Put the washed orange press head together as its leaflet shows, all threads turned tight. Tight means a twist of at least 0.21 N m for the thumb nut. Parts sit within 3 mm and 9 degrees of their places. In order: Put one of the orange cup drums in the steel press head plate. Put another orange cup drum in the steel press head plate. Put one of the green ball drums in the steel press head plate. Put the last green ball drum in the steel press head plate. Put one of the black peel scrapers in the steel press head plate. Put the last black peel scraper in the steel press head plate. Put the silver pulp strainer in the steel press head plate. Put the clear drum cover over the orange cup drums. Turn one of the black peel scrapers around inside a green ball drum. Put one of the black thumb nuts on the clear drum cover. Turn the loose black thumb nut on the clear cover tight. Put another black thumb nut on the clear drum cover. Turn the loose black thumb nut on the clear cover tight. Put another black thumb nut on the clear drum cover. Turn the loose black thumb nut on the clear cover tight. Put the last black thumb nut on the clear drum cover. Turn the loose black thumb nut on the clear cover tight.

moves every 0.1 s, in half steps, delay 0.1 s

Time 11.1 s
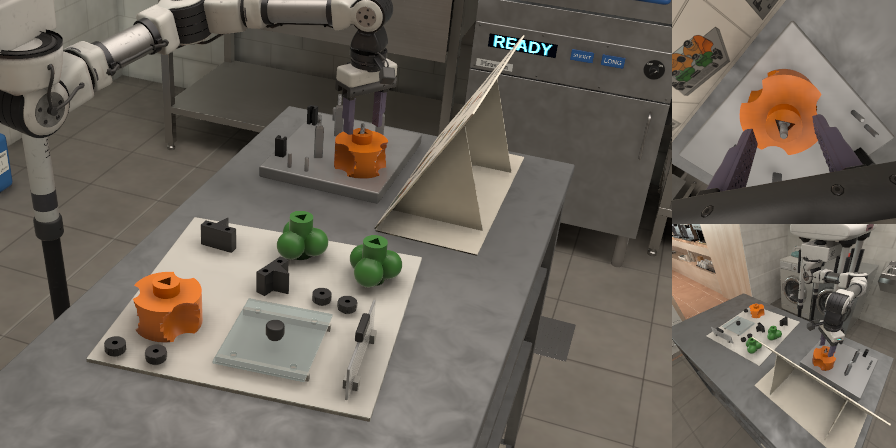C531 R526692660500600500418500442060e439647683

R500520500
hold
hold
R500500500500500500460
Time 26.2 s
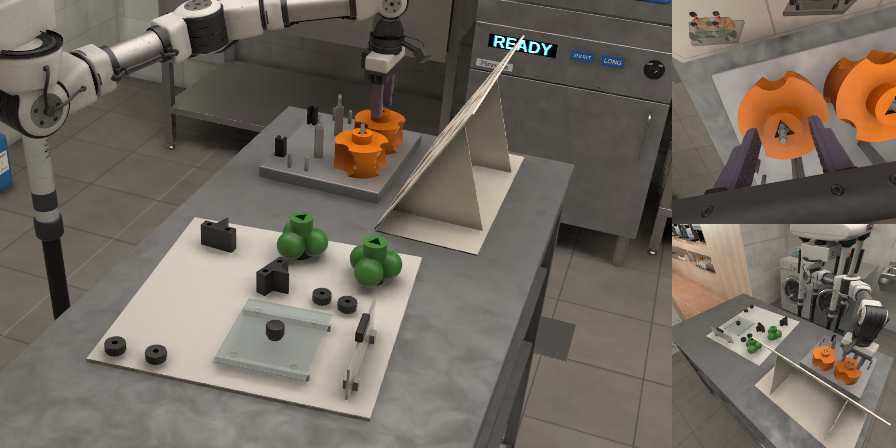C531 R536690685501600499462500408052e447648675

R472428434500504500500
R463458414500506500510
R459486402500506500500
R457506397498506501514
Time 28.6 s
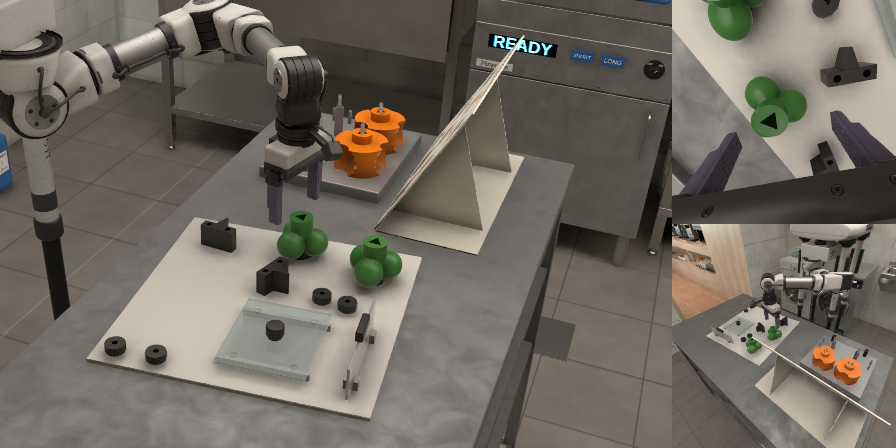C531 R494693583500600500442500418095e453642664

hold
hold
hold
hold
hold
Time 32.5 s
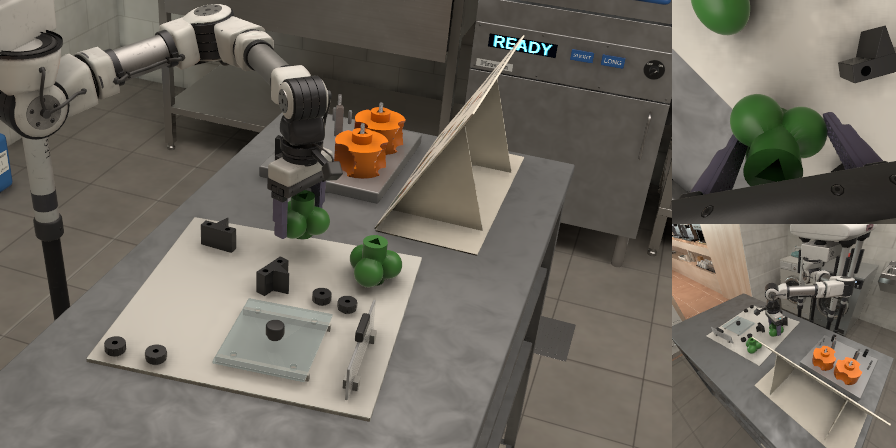C531 R497701589500600499437499422081e453649668

R511448602500468500500e447478555
R511462609500466500500
R512468610500466500500
R513470614502466499500
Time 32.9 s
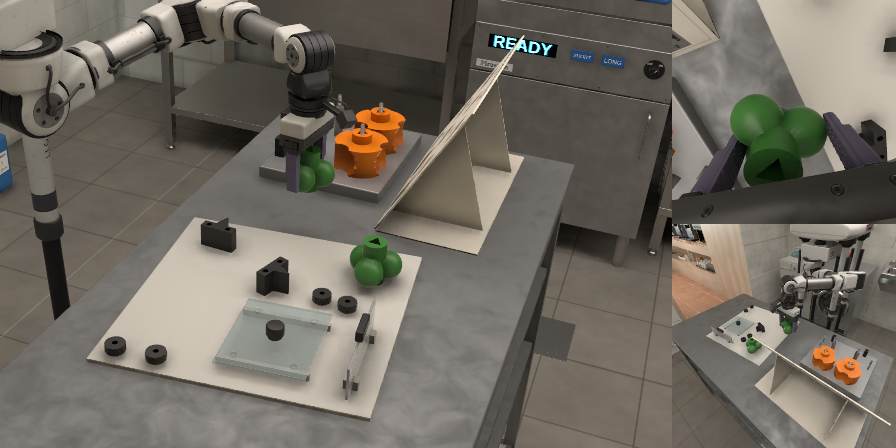C531 R499691610501600499456499410081e442644679

R515470614502466499500
R515470612500466500500
R513472612500464500500
R513472612500464500500
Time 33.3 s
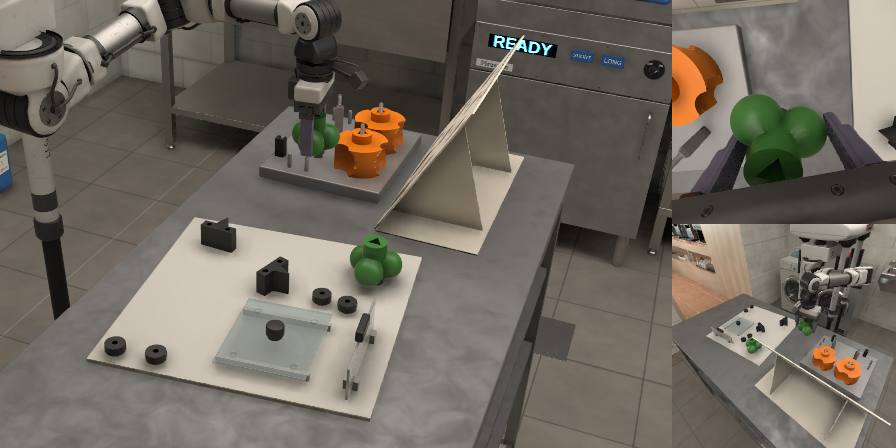C531 R502685634501600499479499402081e431642688

R513472612500466500500
R513476608500468500500
R511484602500468500500
R509496579503476501500
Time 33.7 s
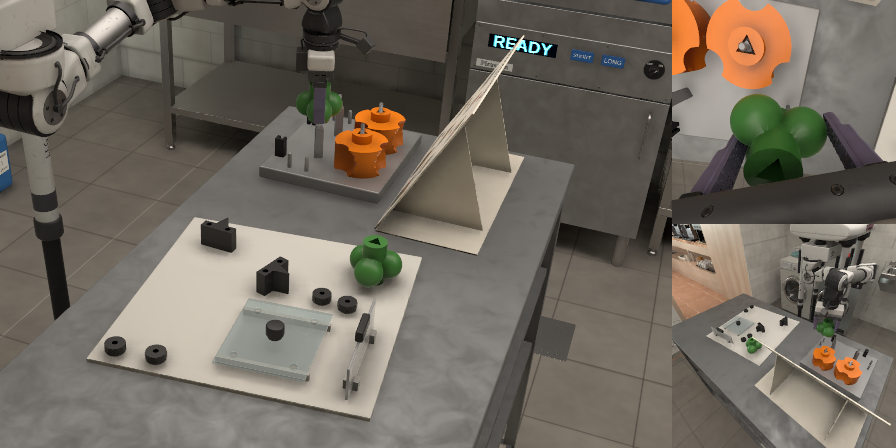C531 R504680657501600498504498400081e422640692

R506506553503484501500
R502508525502492499500
hold
hold
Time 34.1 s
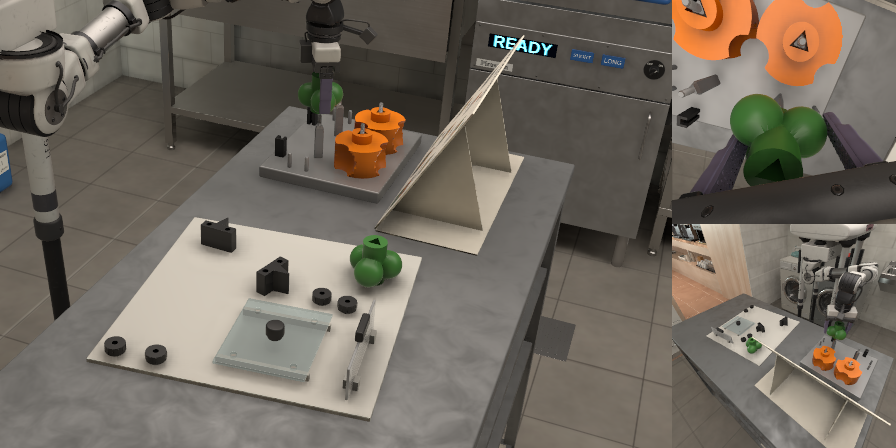C531 R505681666501600499514499401081e420640694

hold
hold
hold
R500504500
R498512501499500503500
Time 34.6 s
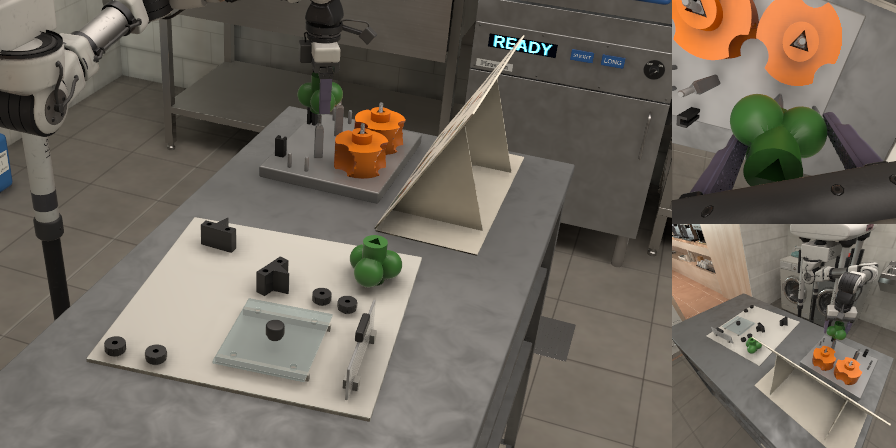C531 R505681666501600499514499401081e419640694

R498516501
R500518500
R500522500
R500526500
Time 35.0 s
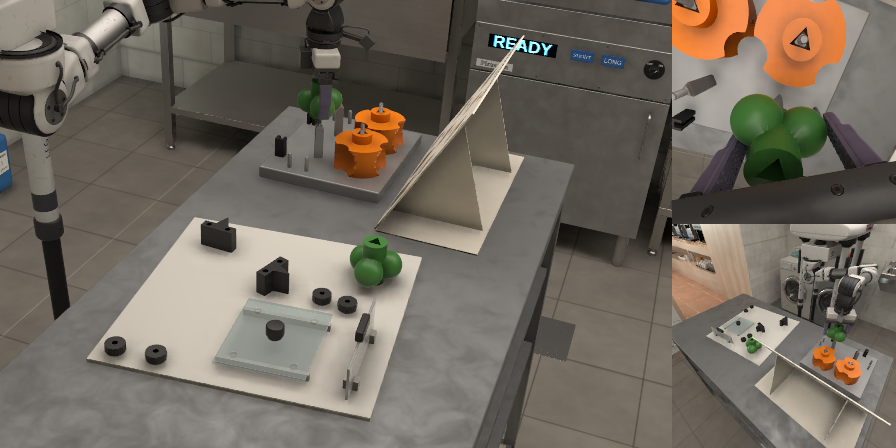C531 R505685666500600499514499401081e420641694

R500532500
R500538500
R499542498
R500542500
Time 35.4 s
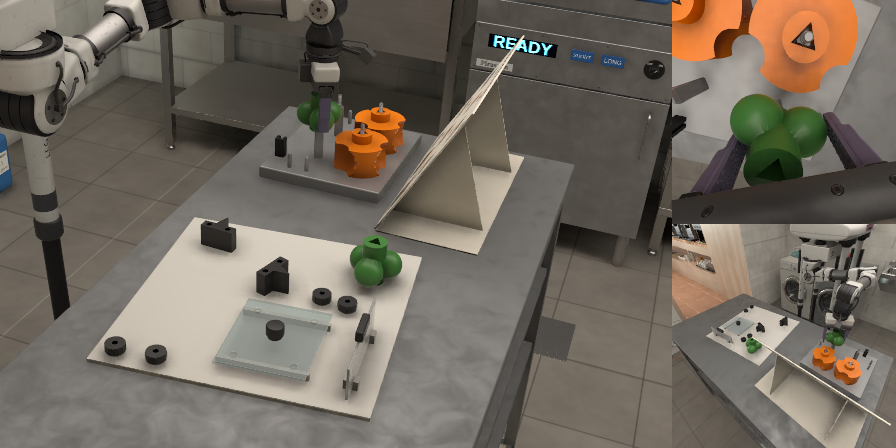C531 R505692666500600499514499401081e420644695

R500540500
R500542500
R500542500
R500538500e499526504
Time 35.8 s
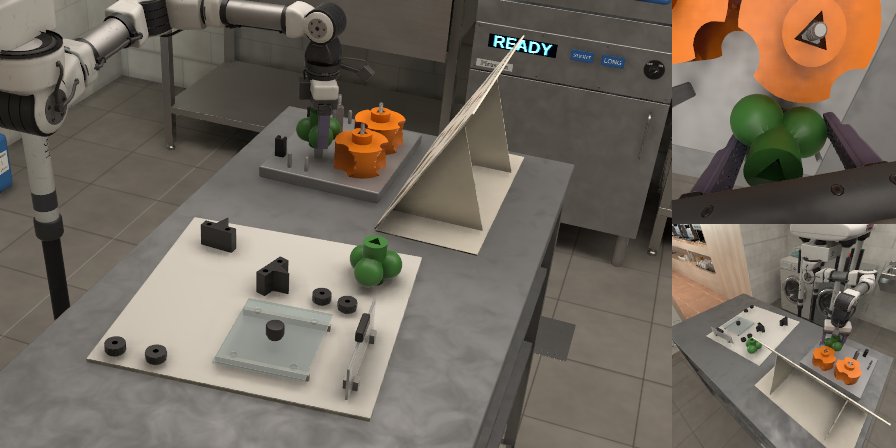C531 R505701666500600499514499401081e419649696

R499530498
R499522498
hold
R500504500
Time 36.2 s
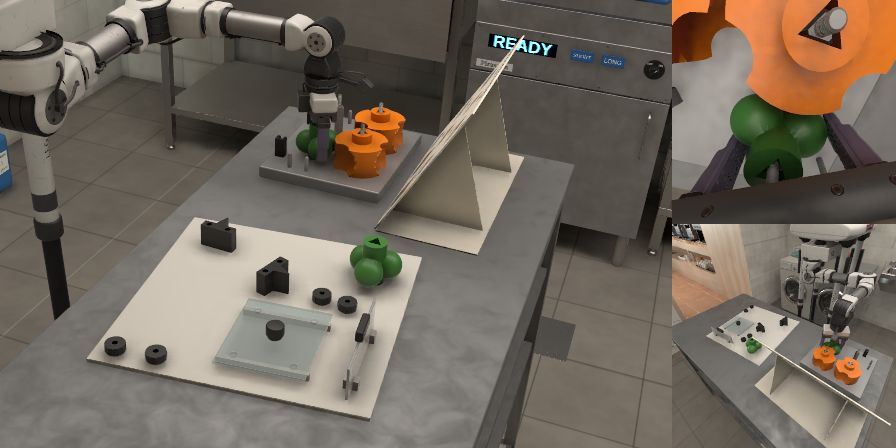C531 R505707666501600499514499401081e419653697

hold
hold
R500502500500500500512
hold
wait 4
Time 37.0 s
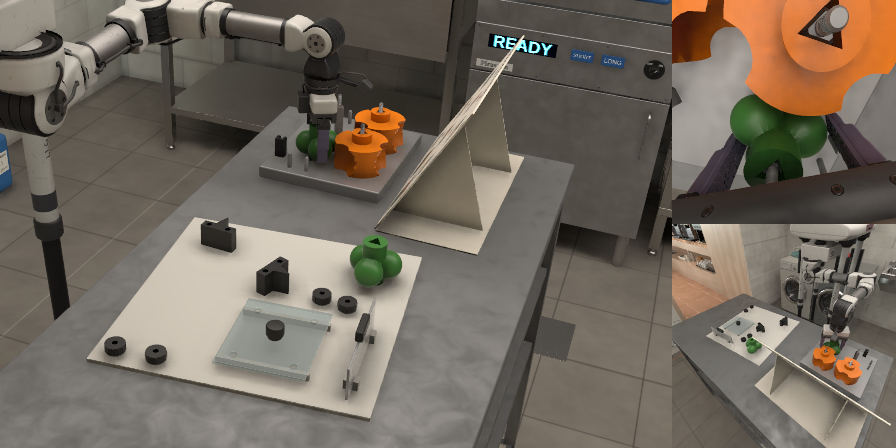C531 R505707666501600499514499401092e419653697

R500486500
R500460500
R500430500
R500406500
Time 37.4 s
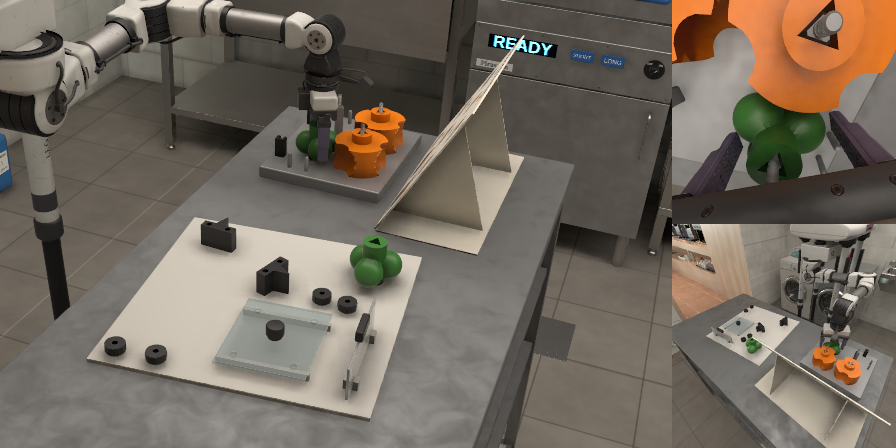C531 R505704666500600499514499401093e419651697

R503392490500502500500
R508392474500504500500
R513410447500506500500
R518438419501508502500
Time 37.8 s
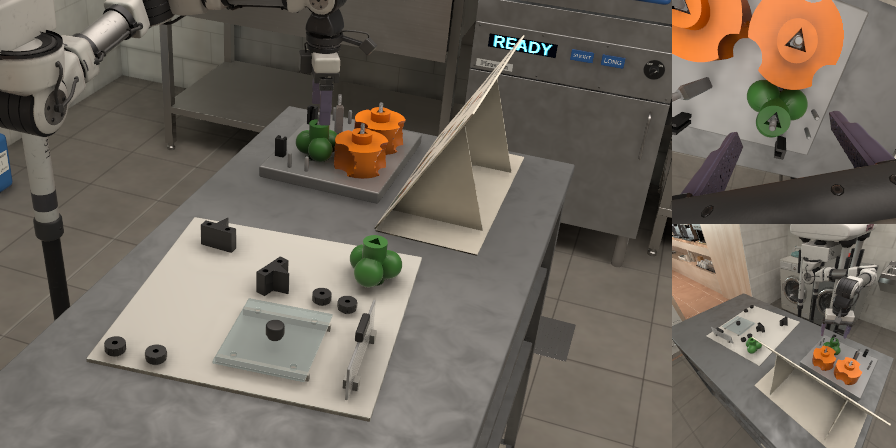C531 R506683664501600499513499401093e421641694

R521470399501512502500
R523498392500514500500
R522516390500514500500
R522524390500512500500
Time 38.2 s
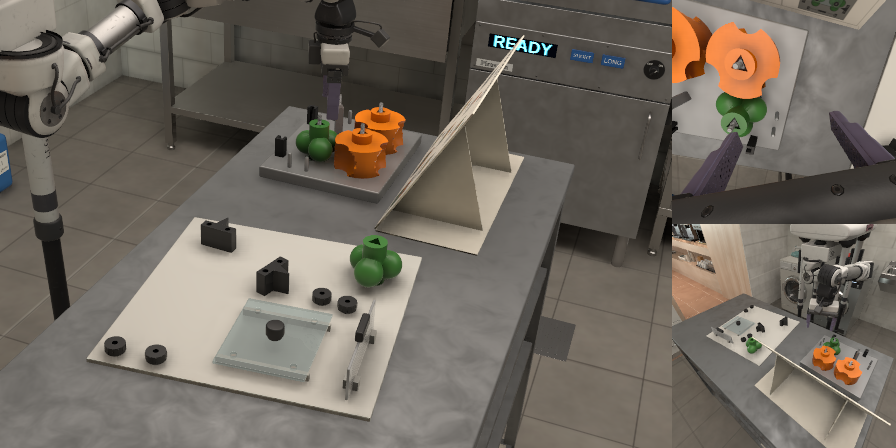C531 R510675645500600499505499400093e430636686

R522526390500512500503
R522526390499512498500
R522526390500514500500
R522524390500514500500
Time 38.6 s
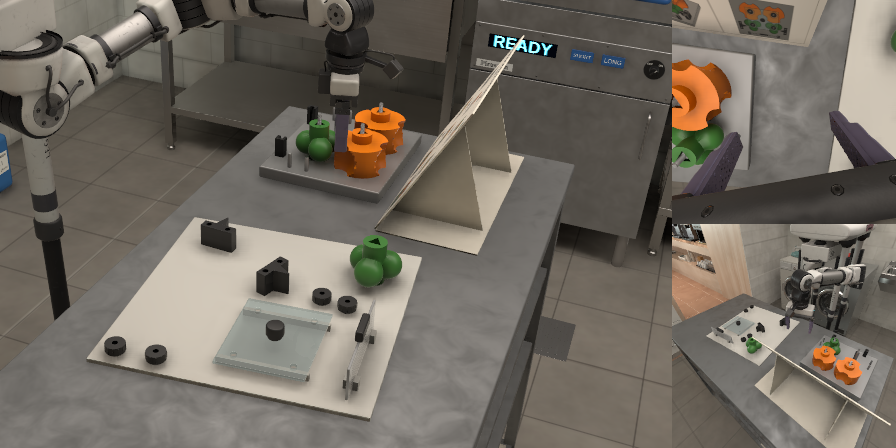C531 R514680622500600499496499400095e442637676

R524524389500514500500
R522526390499512498500
R522526390499512498500
R522526390500512500500
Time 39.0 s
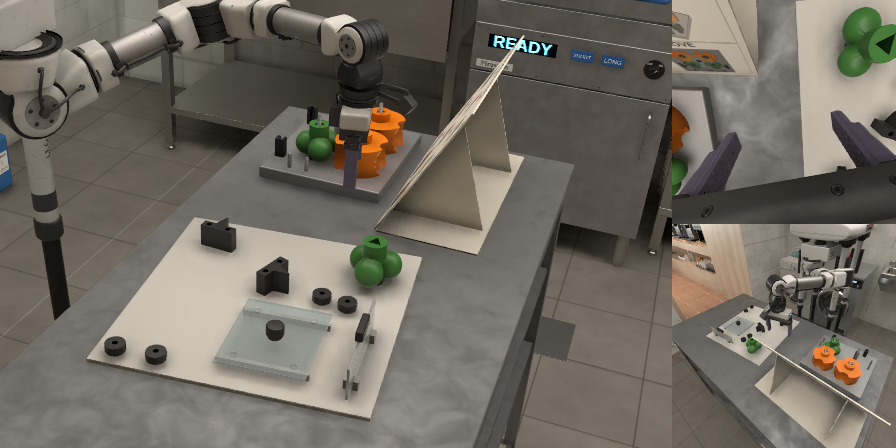C531 R519685599500600499487499401096e454639662

R523524392500514500500
R522524394500514500500
R518522408499512498500
R515516429499508498500
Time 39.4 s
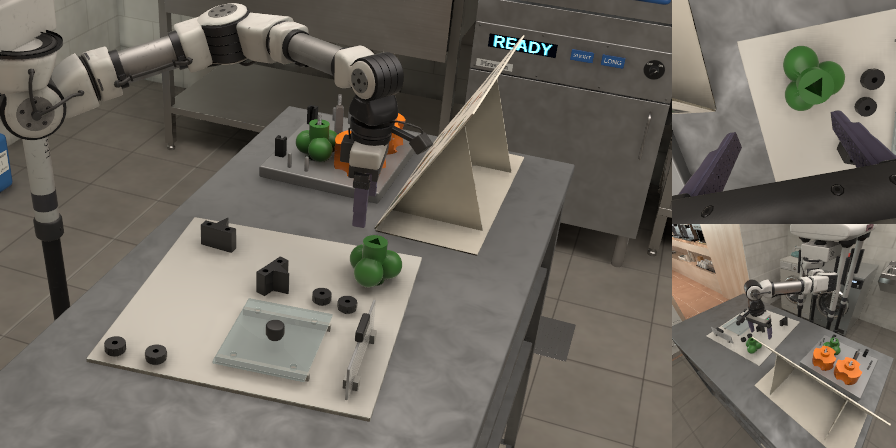C531 R524690577499600500478499403096e463642644

R510510456
hold
hold
hold
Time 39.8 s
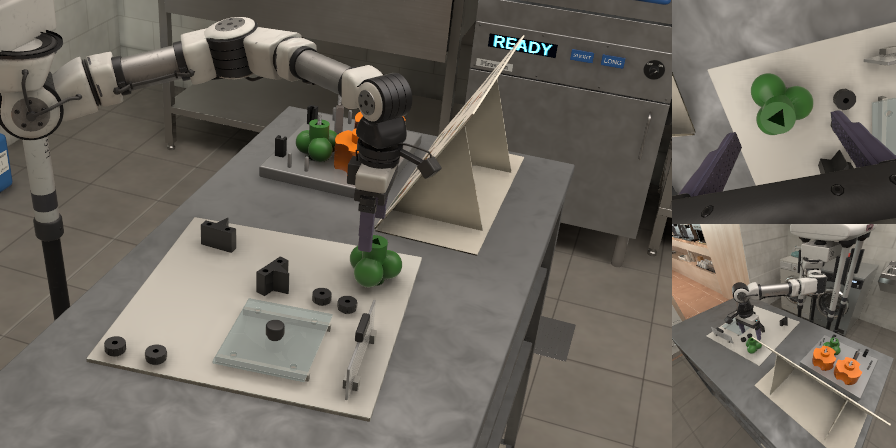C531 R526693567500600500474499403096e466644635

hold
R503510497500514500500
R506524494500524500500
R506540494500520500500
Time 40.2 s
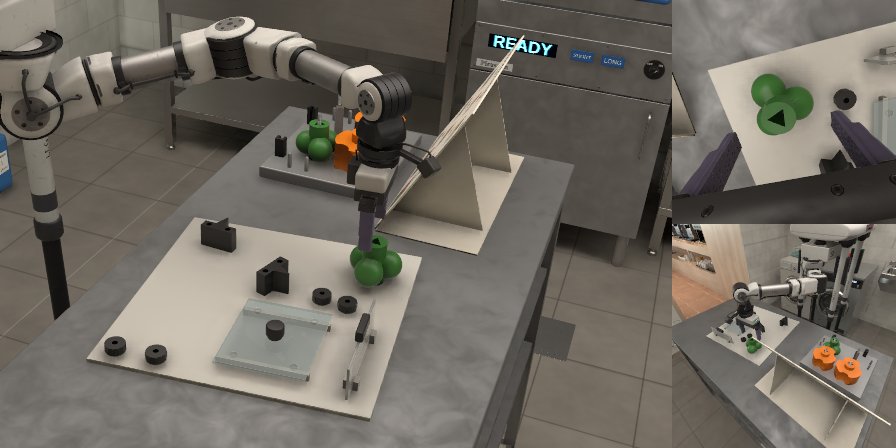C531 R526693567500600499471499404096e466644635

R503550497499510498500
R500554500
R500554500500502500500
R500552500
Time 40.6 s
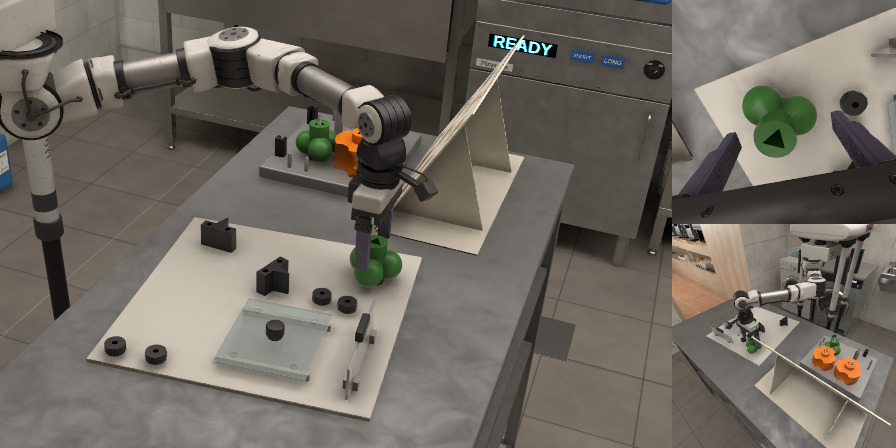C531 R527703566501600499462500408096e467649635

R500546500
R500528500
R500508500
hold
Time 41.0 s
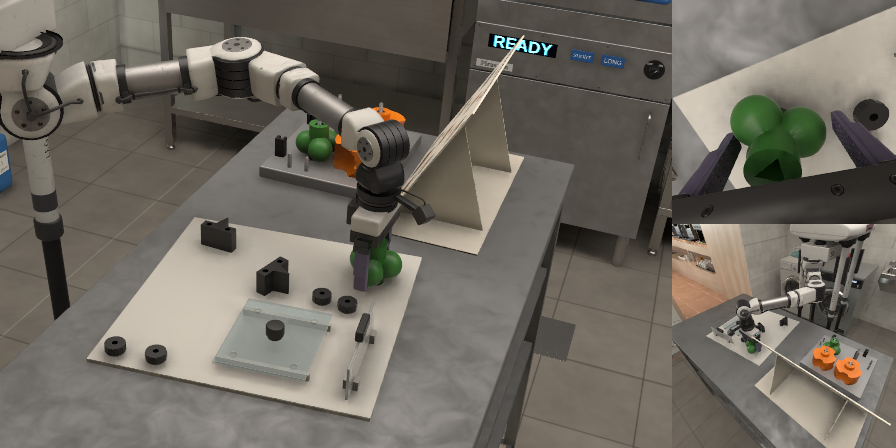C531 R527712566500600500461500408096e468653636

R500500500500500500460
R500500500500500500460
R500500500500500500460
hold
R500500500500500500460
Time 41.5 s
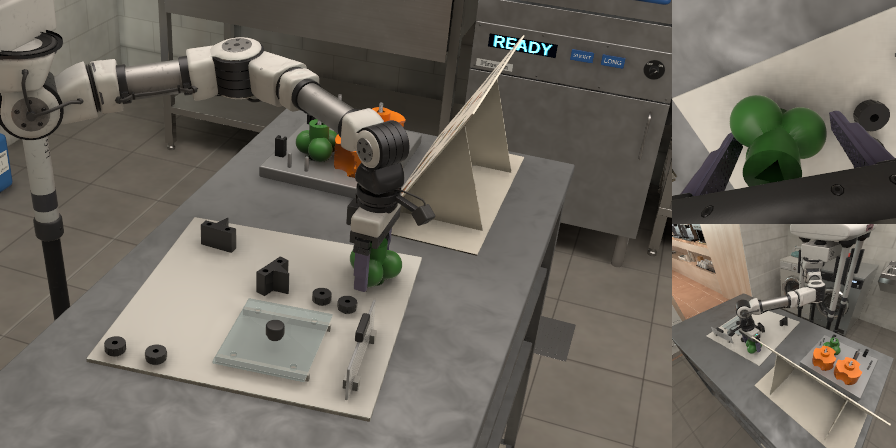C531 R527712566500600500461500408086e468653636

R500500500500500500460
R500500500500500500490
R500500500500500500490
R500500500500500500490
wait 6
R500474500
R501446502
R501416508499498498500
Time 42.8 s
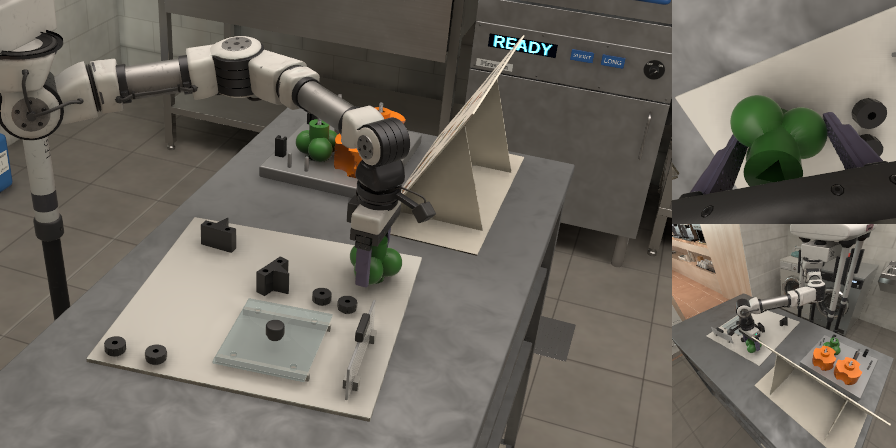C531 R527709566500600499461500408081e468652636

R498400518
R496396536500496500500e486454520
R496404554501492502500e483460529
R494426577501490502500
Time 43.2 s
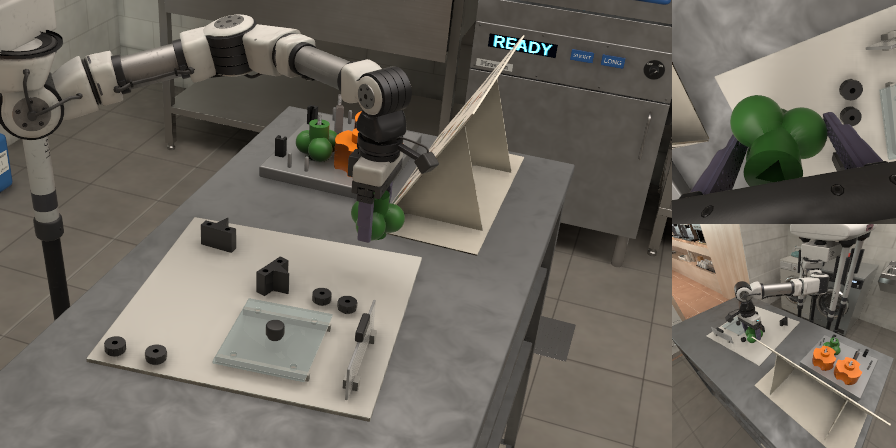C531 R526689571501600499464499407081e465643637

R493446594500488500500
R491470605500488500500
R489486610500488500500
R489498612501486502500
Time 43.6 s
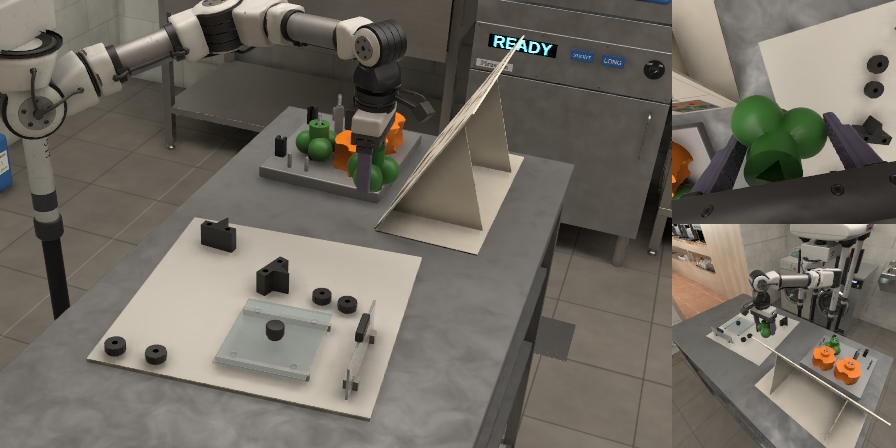C531 R525679591501600499471499404081e460638650

R489500612501486502500
R489500610500486500500
R489502610500486500500
R491502612500486500500
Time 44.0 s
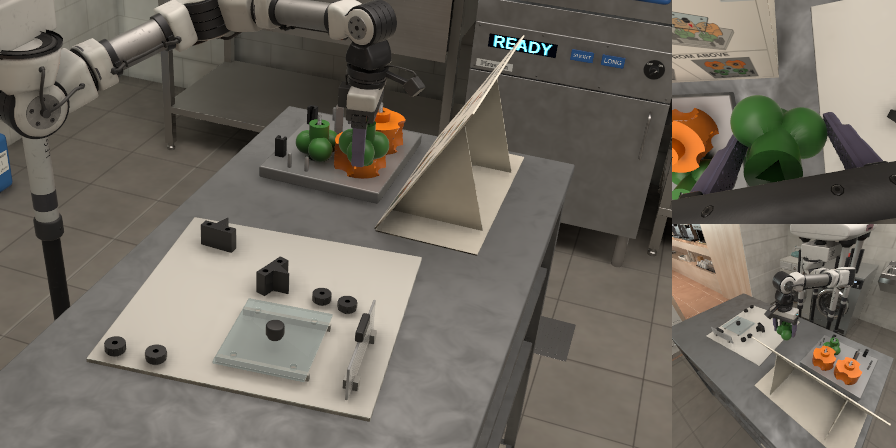C531 R522680614501600499481499402081e451638666

R491502612501486502500
R489500612501488502500
R489500612500488500500
R489500612502486499500
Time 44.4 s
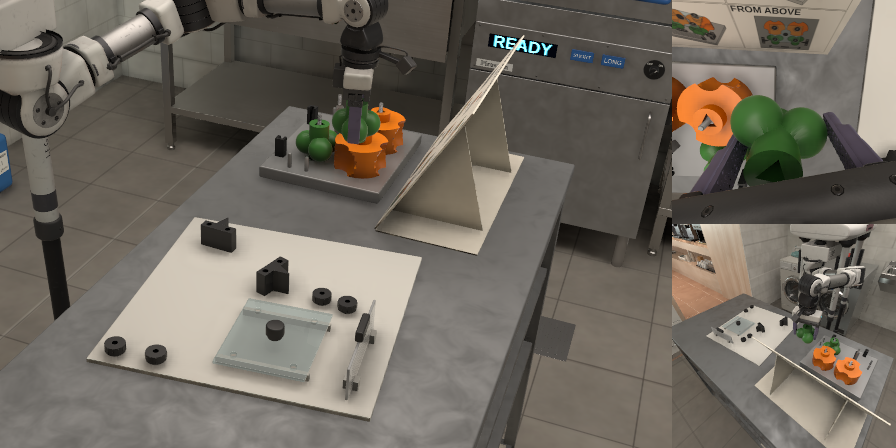C531 R520680637500600499490499400081e442638677

R491500612502486499500
R490500610500486500500
R489502612500486500500
R489502612500486500500
